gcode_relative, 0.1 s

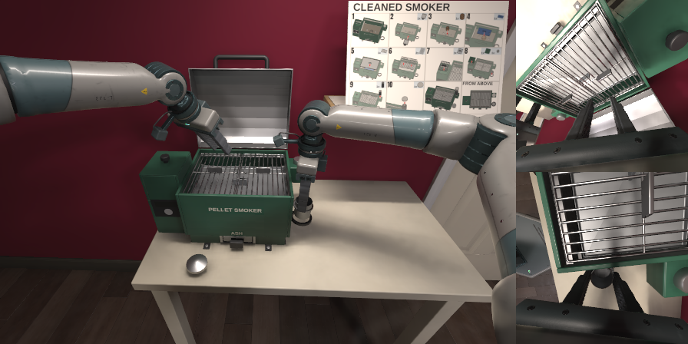R 606 -321 136, 0 0 -100, 82 -57 0, 49. L 765 -115 271, 37 -44 -82, 77 64 0, 39. Base. Head -18 34. Camera 141 -29 606, 79 -25 -56, -31 -95 0

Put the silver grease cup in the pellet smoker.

T1 G91 G1 X0.2 Y0.9 Z-3.0 A-0.1 B-0.4 C-0.5 S38.9
